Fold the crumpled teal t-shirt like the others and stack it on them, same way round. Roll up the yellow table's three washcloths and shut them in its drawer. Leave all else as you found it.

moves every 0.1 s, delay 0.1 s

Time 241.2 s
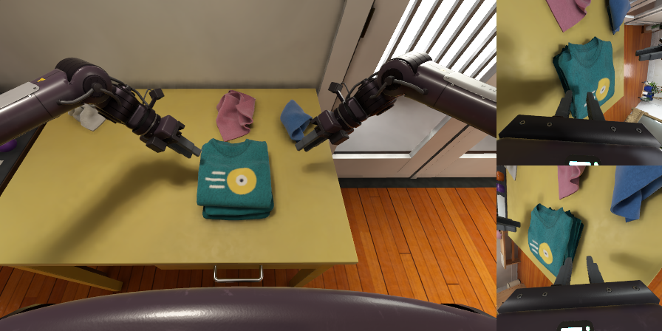C557 R538634348441581496572555542027e612560284 L466632341559581498576444469028e388563278 E500556

R501490500509489492500 L504489492506509507503
R501490501509489492500 L503489492506508507500
R501490501509488492503 L503488492506508508500
R501490501509488492500 L503488492506509508500
R501490501508488493504 L504489493507509508504
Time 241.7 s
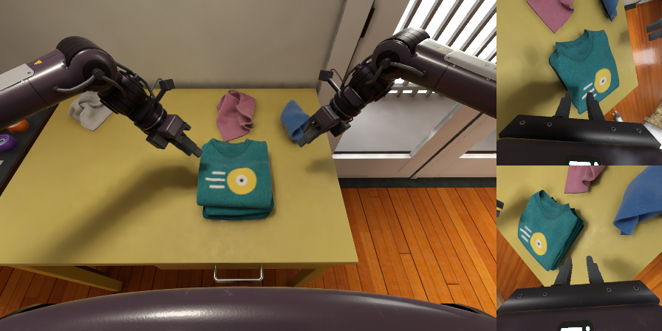C557 R539628349455589499567535566027e610554287 L468626337546589499577460450031e389559280 E500556

R499492500506487493500 L506491493505509508500
R498494499505486492506 L508494492503510508500e512487515
R497495500504486492500e483488513 L509495492502510508500e514481516
R497495500503486492500e483486514 L509495492502510508503e515481514
R497495500503486492500e481483513 L510495492502511507500e516481514
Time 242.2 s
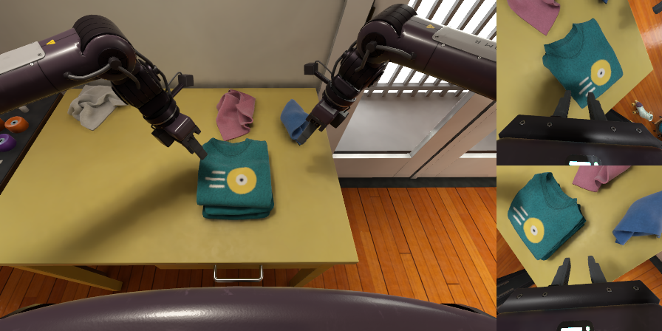C557 R538625350467594497553521582033e605549290 L471623334533594498572474436035e393553285 E500556

R497496500503486492503e480482511 L510496492502511508500e517481515
R497494501503486493500e480483510 L509495493503510508500e520479514
R497495500503486493500e480483509 L509495492502510508503e520478512
R497495500503486492500e479481508 L510494492502511508500e522479512
R497495500504486492500e478481507 L510495493503511508500e523478511
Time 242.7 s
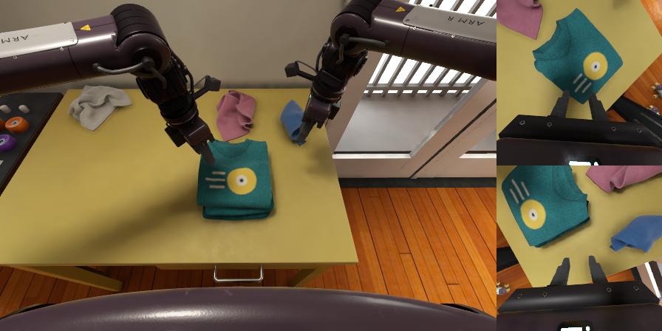C557 R537623350482598496530510595036e596539295 L477621330518598497560487421038e402541291 E500556

R498494501504486492500e479484506 L509495493502510508500e524476509
R498495501503486492504 L509495492502510508500e526476507
R497495501503486492500 L509494493503510508500e526478506
R497495501503487493500 L508495493502510507503e526479504
R498496500502492496500 L505497495501506504500e517487502
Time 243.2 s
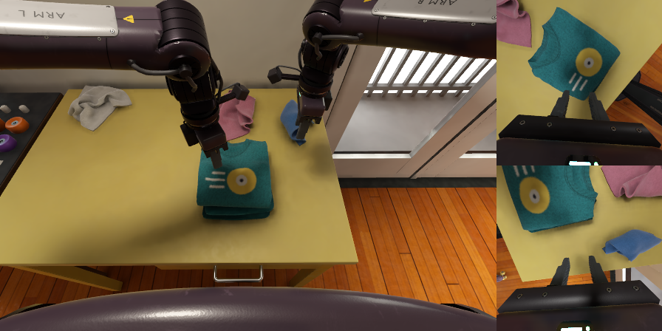C557 R535621352497600499504501600037e586531298 L482618327503600500544499410038e415528295 E500556

hold
hold
R500500498500500500500
hold
L500499499
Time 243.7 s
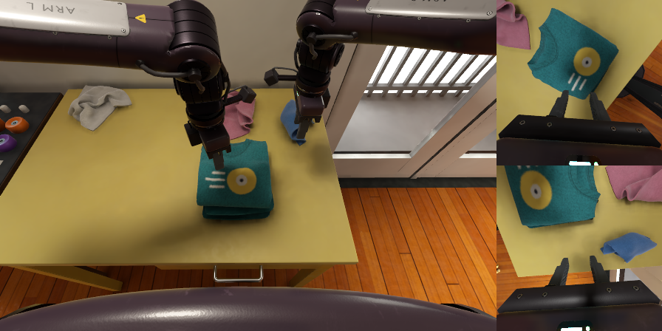C557 R535620352500600500500500600040e584529298 L483618326500600500541500409041e419525296 E500556

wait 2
R499499499 B502500500
B507503500
B515507500
B523512500
B530516501
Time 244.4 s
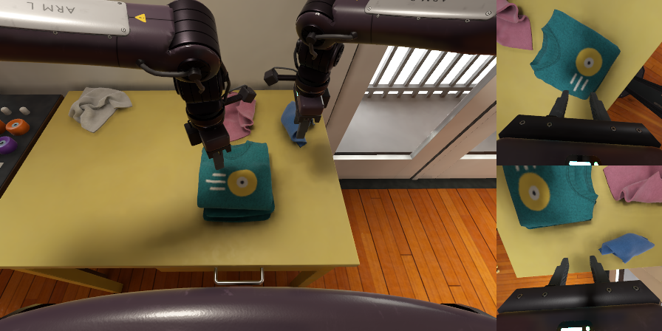C556 R535620353499600501500499600040e582530300 L482617327500600501541500409041e418525297 E500556

R498500501 B535518501
B540520500
B543522500
B544522500
B543522501
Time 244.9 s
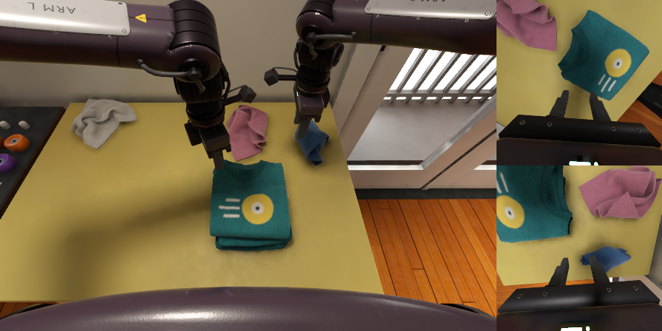C557 R535620352500600500500500600040e582530301 L483618327500600500541500409041e417525298 E500556

B542521501
B539520501
B535518500
B529515500
B522511500
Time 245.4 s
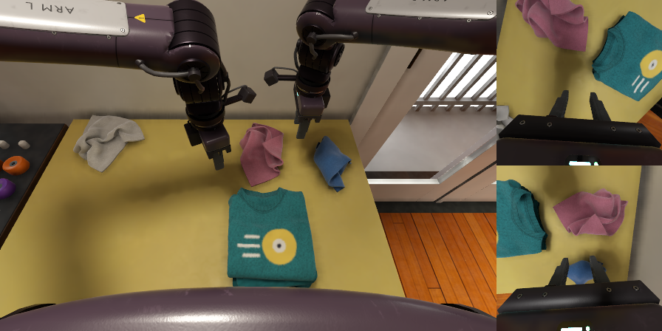C557 R535620351500600500500500600040e584529298 L483618326501600500541500409041e419525295 E500556

B515507500
B507504500
hold
hold
hold
